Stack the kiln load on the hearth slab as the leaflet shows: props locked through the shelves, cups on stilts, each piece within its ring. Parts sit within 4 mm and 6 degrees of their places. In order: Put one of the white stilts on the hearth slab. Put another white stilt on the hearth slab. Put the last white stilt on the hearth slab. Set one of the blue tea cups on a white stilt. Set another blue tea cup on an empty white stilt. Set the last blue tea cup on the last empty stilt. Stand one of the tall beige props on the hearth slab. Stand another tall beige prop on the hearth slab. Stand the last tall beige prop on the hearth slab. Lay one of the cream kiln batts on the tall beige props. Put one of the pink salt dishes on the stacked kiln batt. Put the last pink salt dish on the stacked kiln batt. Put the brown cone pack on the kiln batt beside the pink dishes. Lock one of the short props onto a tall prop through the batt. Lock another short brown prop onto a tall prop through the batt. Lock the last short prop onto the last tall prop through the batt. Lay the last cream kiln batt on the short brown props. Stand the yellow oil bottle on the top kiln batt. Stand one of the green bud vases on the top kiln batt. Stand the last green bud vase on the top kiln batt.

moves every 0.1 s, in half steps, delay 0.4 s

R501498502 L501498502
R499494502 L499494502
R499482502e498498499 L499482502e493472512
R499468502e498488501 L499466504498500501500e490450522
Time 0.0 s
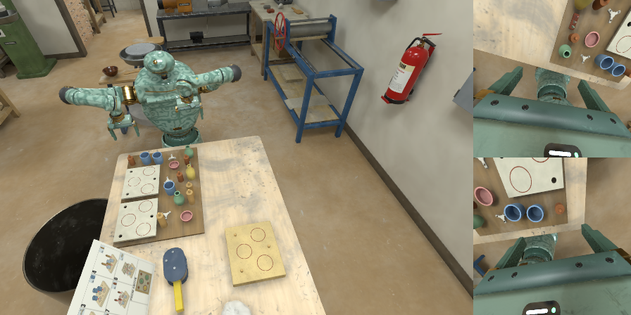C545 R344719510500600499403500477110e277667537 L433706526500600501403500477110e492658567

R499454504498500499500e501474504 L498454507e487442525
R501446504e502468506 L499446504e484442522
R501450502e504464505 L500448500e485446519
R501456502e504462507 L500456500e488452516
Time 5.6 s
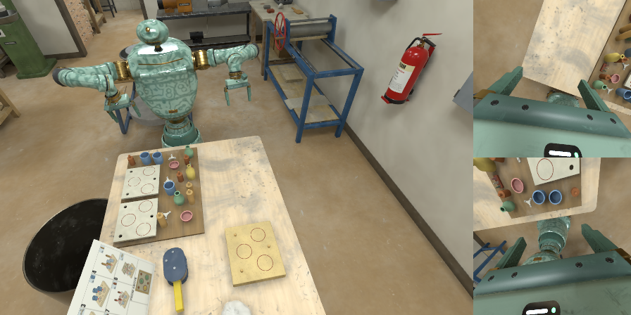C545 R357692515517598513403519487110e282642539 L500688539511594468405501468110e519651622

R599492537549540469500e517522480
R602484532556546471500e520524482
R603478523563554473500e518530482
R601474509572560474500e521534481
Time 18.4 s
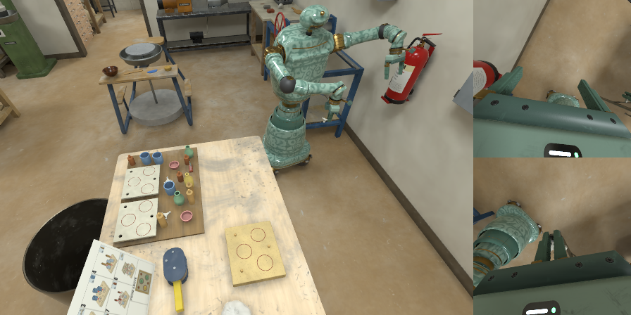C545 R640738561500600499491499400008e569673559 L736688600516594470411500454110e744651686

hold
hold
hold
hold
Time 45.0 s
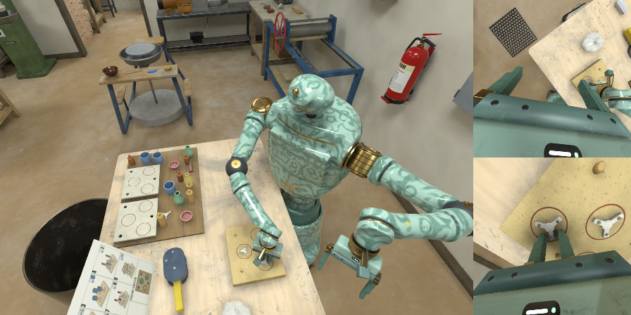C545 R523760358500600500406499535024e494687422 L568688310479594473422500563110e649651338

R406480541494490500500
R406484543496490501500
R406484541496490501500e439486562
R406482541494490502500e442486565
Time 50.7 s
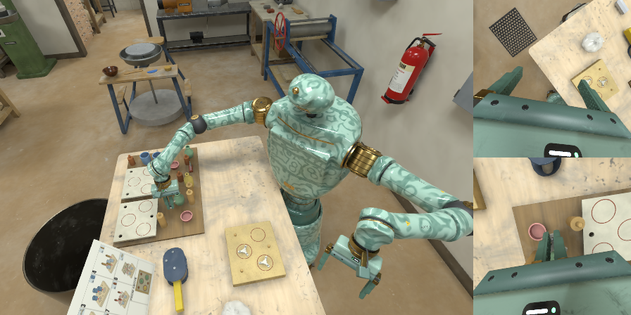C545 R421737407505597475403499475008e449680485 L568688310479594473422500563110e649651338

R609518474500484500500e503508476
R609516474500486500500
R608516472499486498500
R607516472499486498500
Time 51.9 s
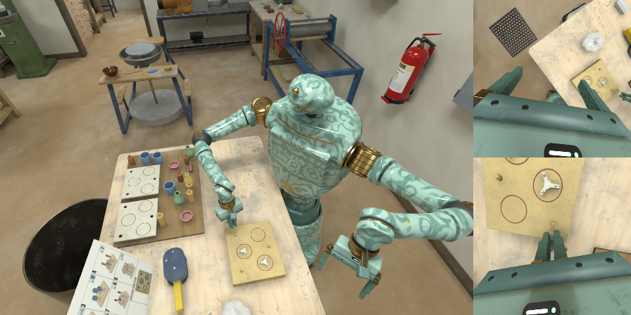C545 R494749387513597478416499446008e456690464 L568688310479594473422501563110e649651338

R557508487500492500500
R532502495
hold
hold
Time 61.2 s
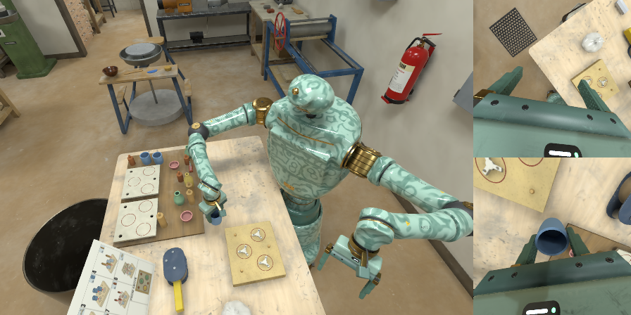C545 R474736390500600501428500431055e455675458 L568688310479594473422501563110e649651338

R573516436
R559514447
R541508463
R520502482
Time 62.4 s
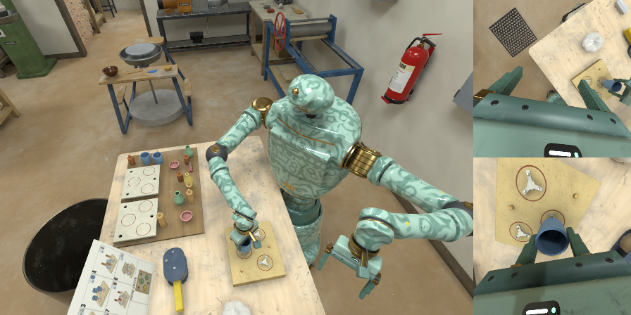C545 R500744366500600500428500431055e475680433 L568688310479594473422500563110e649651338

R501514502
R501508502
hold
hold
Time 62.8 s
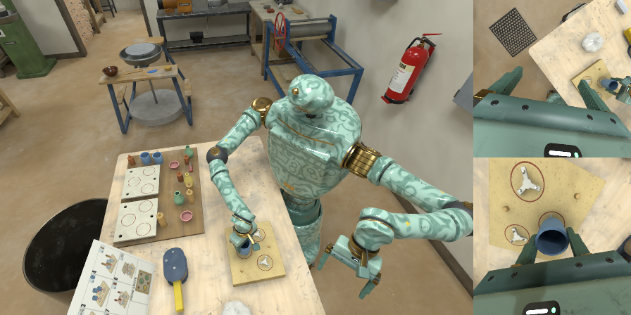C545 R500749366500600499428500431055e475683433 L568688310479594473422500563110e649651338

hold
R500502500500500500516
hold
hold
hold
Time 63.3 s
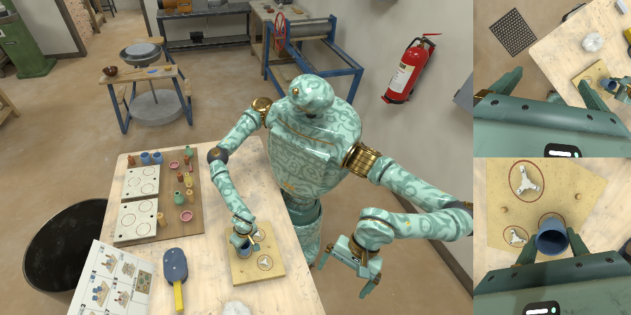C545 R500750366500600499428499431055e475684433 L568688310479594473422500563110e649651338

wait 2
R499470502
R494444508500502500500
R474440531498510501500
R452454556498520501500
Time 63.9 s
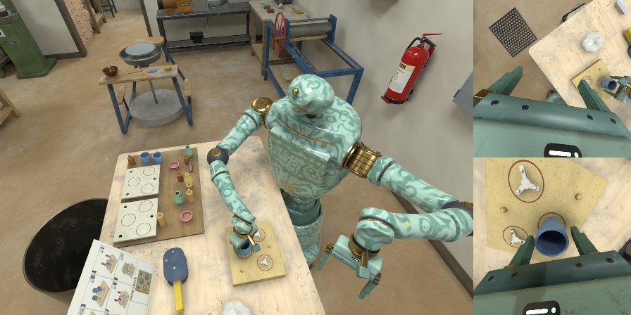C545 R500751366500600499428499431071e475684433 L568688310479594473422500563110e649651338

R438474573498526499500
R432490579498528499500
R430496580496530501500
R430496581496530501503
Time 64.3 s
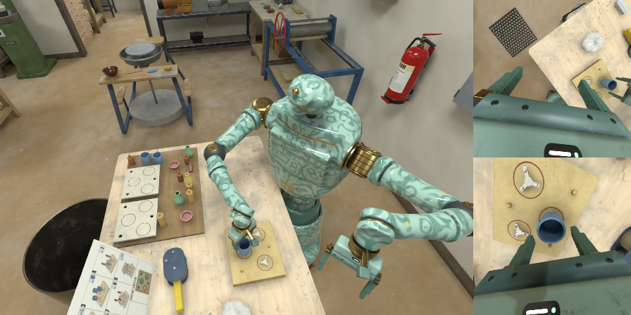C545 R496740370500600498424498435071e467677440 L568688310479594473422500563110e649651338

R430496581498530499500
R429496582498530499504
R428496580498530501500
R430496580496530501500
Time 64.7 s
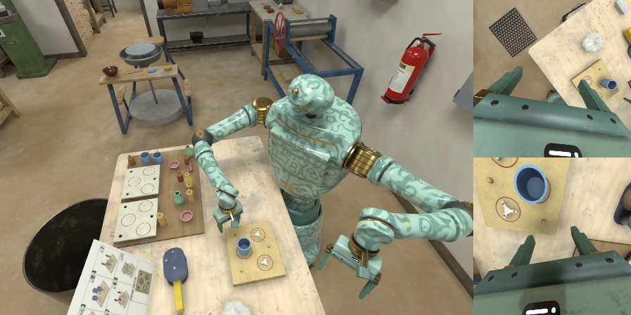C545 R483738385499600494413496450071e457675454 L568688310479594473422500563110e649651338

R430496581496530501500
R430496581496530501500
R430494580498530499500
R430494580498530499503
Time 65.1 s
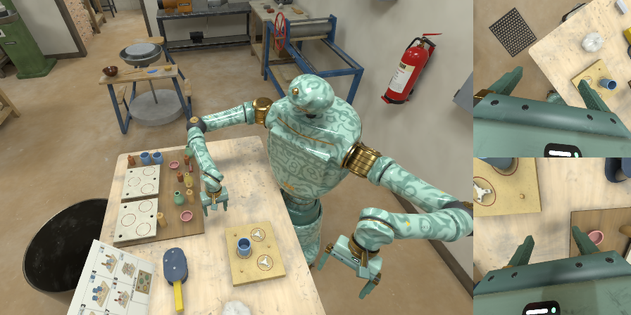C545 R466736404497600491404495474075e449673481 L568688310479594473422500563110e649651338

R430496580496528501500
R429496582496528501500
R430494580496530501500
R431496577496530501500
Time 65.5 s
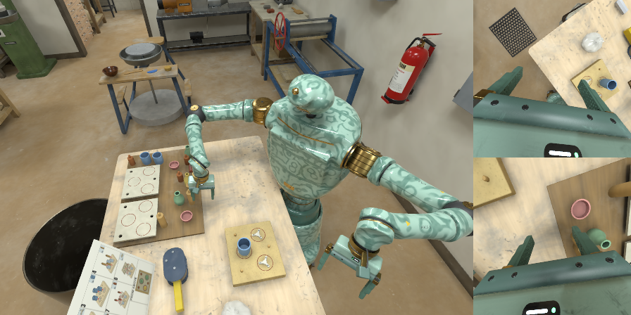C545 R450735422495599489400494497076e449672502 L568688310479594473422500563110e649651338

R430498580496530501500
R430500580496528501500
R430506580496528501500
R431512577496530501500
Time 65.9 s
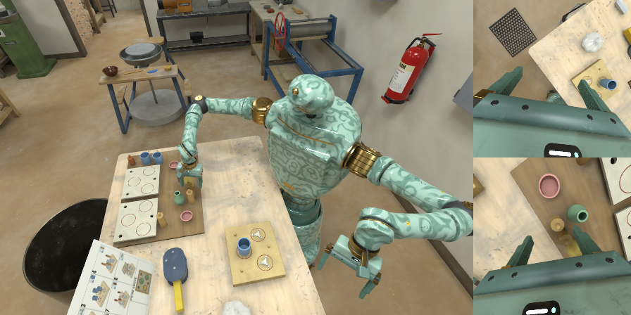C545 R437735437492599487401494516078e452671515 L568688310479594473422500563110e649651338

R431514577496530501500
R432516579496528501500
R432518579495528504500
R430518580495530504500
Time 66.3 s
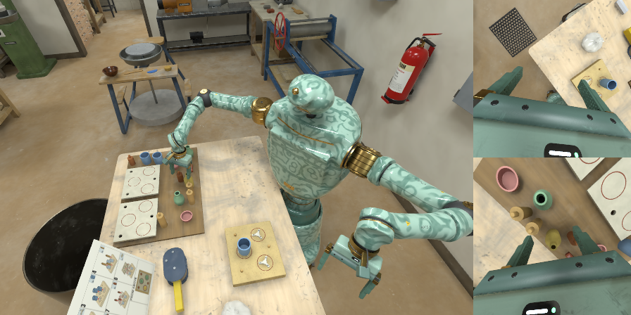C545 R419736457488598486409495540078e458670529 L568688310479594473422500563110e649651338

R429518578496530501500
R431518577496528501500
R431518577496528501500
R430518580496530501500
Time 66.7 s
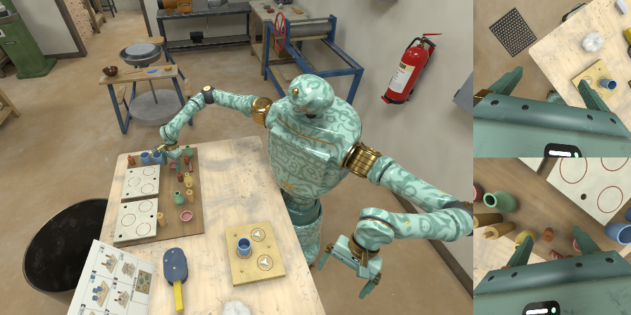C545 R406739472485598486418496557078e461670533 L568688310479594473422500563110e649651338

R431518577497530503500e484506475
R434516574497528503500
R446512558497522503500
R464510540499514502500
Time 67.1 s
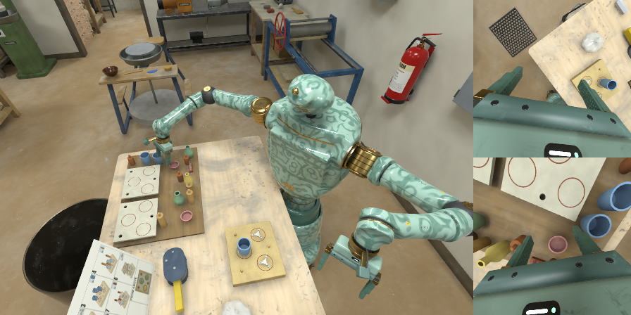C545 R389743492481597486435498576078e460671532 L568688310479594473422500563110e649651338

R480504518499508502500
hold
R500500500500500500500
hold
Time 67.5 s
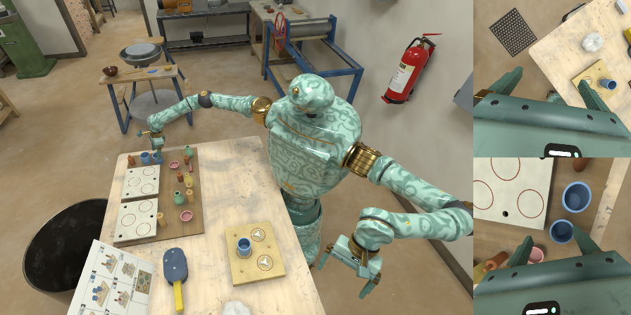C545 R377747506478597487449500586078e457673527 L568688310479594473422501563110e649651338

hold
R502518501
R504536505
R503540503
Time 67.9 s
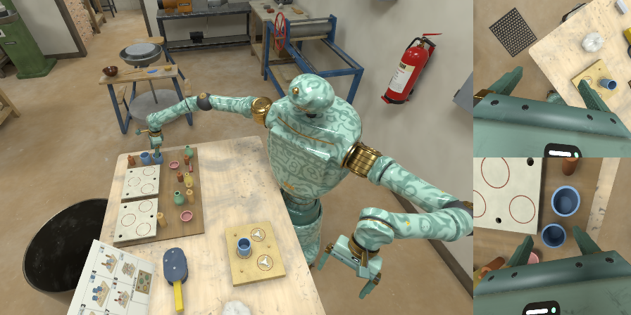C545 R375747508477597487452500588078e456674524 L568688310479594473422500563110e649651338

R502534501500502500500
R501526502
R500522500
hold
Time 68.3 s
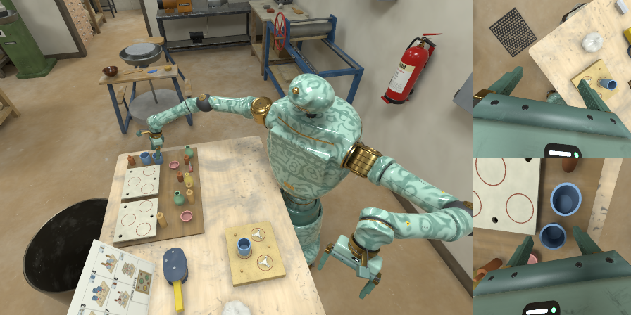C545 R375753509477597487452500588078e456677523 L568688310479594473422500563110e649651338

R501502502
hold
R502500499501500502471
hold
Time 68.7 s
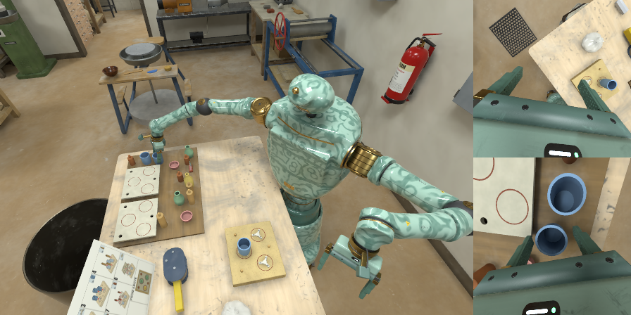C545 R375758509478597488452500588078e455680520 L568688310479594473422500563110e649651338

hold
R501498502
hold
R500498500500500500494
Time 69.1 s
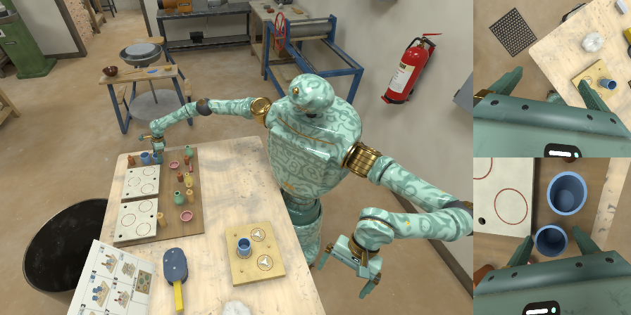C545 R375759509477596488452500588055e455679521 L568688310479594473422500563110e649651338

R500498500
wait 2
R500468500
R503436497
R517422480499498498500
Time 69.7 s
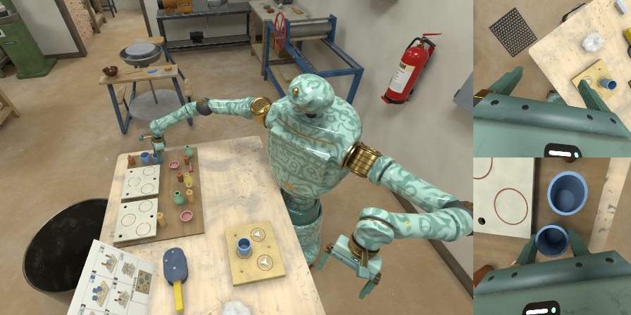C545 R375759509477597488452499588055e455680521 L568688310479594473422500563110e649651338

R531424457
R547440434
R559462420499498498500
R565472416
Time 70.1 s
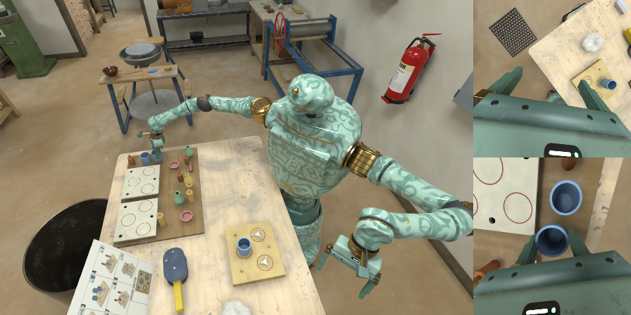C545 R377748507477597488452499588055e457674527 L568688310479594473422501563110e649651338

R566472413499498498500
R568472415499496498500
R569472417
R569472417499498498500
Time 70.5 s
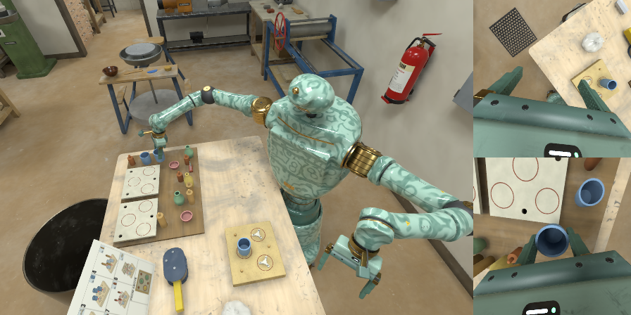C545 R386738493477597488451499587055e461670533 L568688310479594473422501563110e649651338

R571474418499496498500
R574474419e486496481
R576474419e481494470
R576478419501498498500
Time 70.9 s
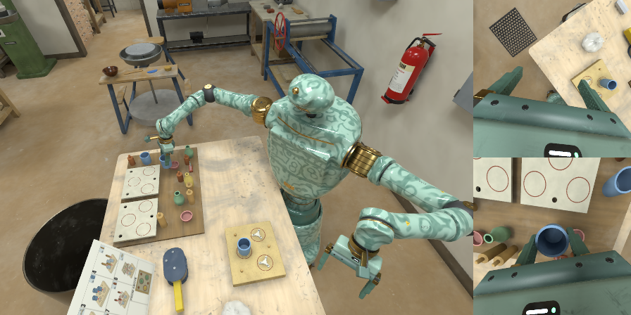C545 R402731473477597487450499587055e461669534 L568688310479594473422501563110e649651338

R579486422501496498500
R579492424500496500500
R580496426
R582498425499498498500
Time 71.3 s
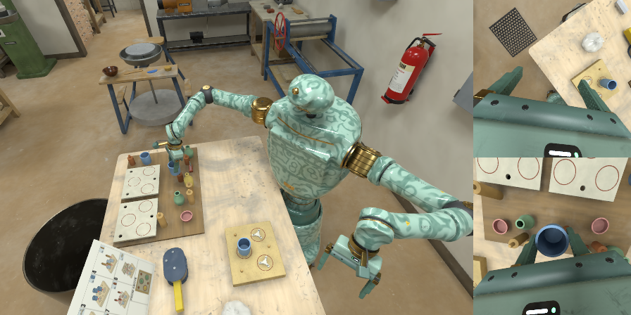C545 R418726455477597487449499586055e458668529 L568688310479594473422501563110e649651338

R583500427499496498500
R585506429e478496425
R586512430500498500500
R585516435500496500500
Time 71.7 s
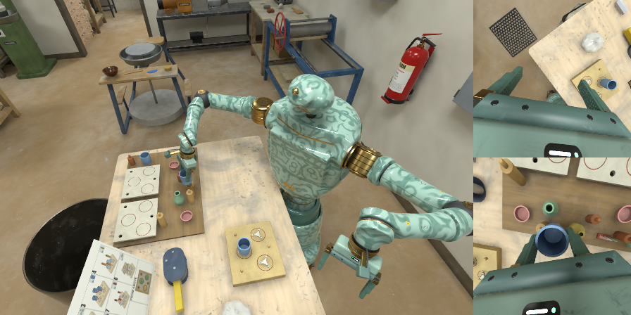C545 R436725438478597487447500585055e453668518 L568688310479594473422501563110e649651338

R585520437
R587520436
R588518438500498500500
R588518440500496500500
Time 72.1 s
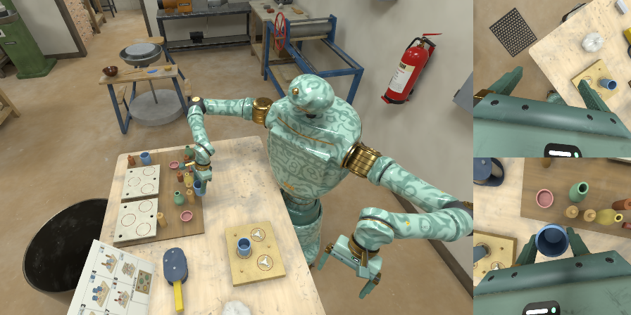C545 R454728423478597486445499584055e448668500 L568688310479594473422501563110e649651338

R589520442
R590520444499498498500
R590518444499498498500
R592518445499496498500
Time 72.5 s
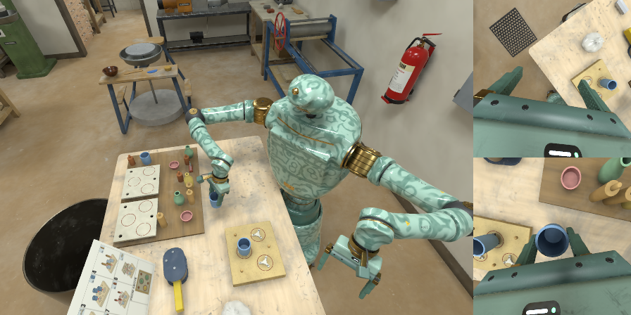C545 R473732409478597486444499583055e449670478 L568688310479594473422501563110e649651338

R595520447
R593520449498498501500
R588518453498498501500
R575514463e551516441
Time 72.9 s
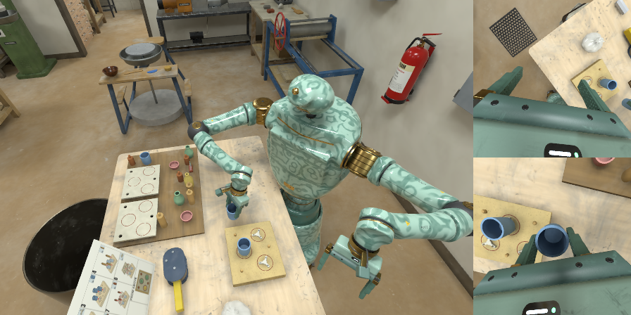C545 R493737396479597486442499582055e456671455 L568688310479594473422501563110e649651338

R553508474499498498500
R526504488
R508500498
R500498500
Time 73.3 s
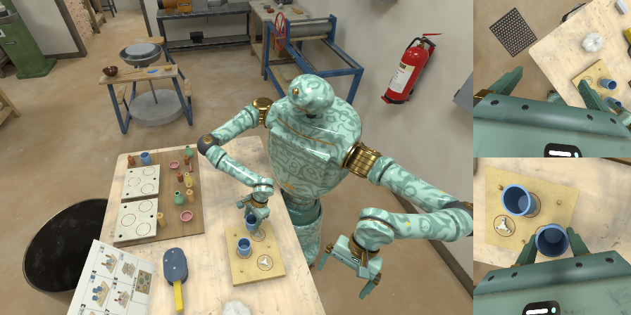C545 R512741386478597485442499581055e468674438 L568688310479594473422501563110e649651338

hold
R498500501
R498512499498500501500
R497524497497500503500
R499526498
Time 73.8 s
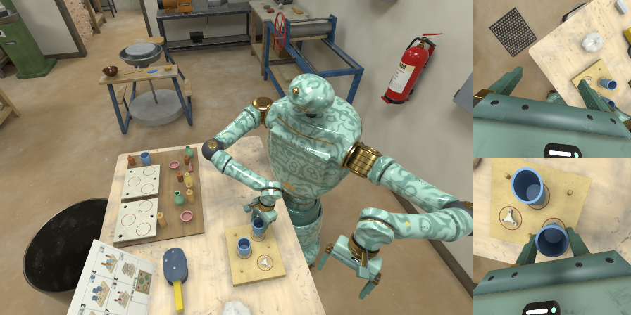C545 R515742384479597485441500581055e471675435 L568688310479594473422501563110e649651338

R501522502
R501518502
R501514502
R500508500
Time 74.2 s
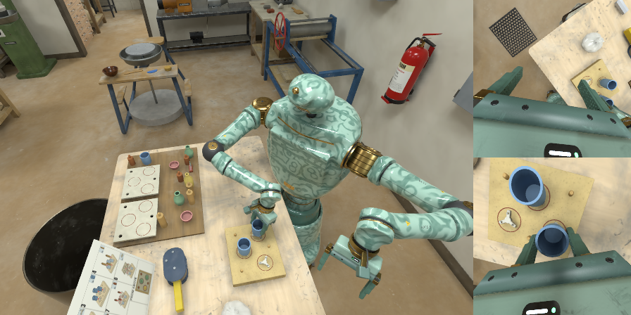C545 R515746383478596484441500581055e471678435 L568688310479594473422500563110e649651338

hold
hold
R500500500500500500516
hold
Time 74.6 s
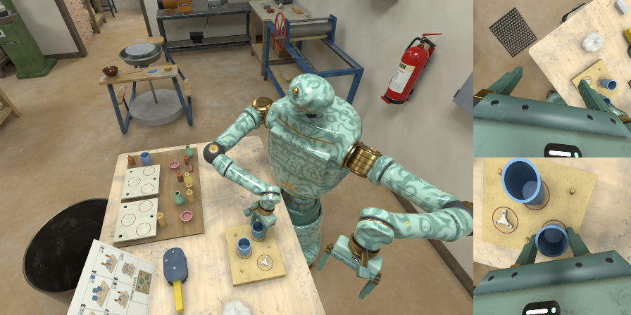C545 R515749383478596484441500581055e472680436 L568688310479594473422500563110e649651338

hold
hold
hold
hold
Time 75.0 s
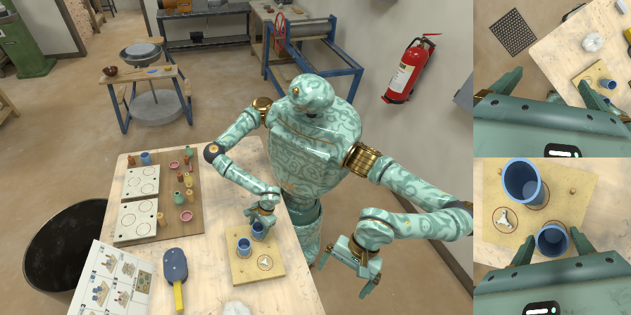C545 R515750383478596484441500581071e472680436 L568688310479594473422500563110e649651338

R499470502
R492442507
R464442519499502502500
R434454532499504504500
R415472542499506504500e445482567
R406486547497506505500e444498579
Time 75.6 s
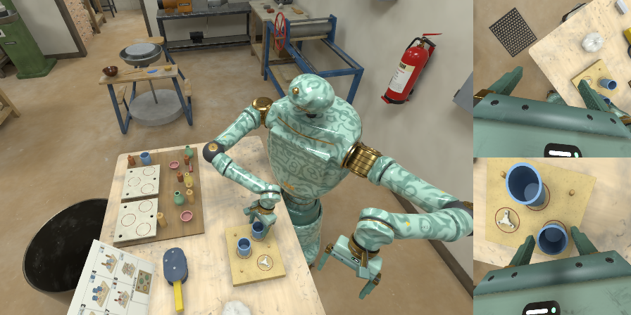C545 R514743384478596484441500581071e470675436 L568688310479594473422500563110e649651338

R402494550498506507500
R404496550498506507503
R405496552498506507500
R405494553498506507500
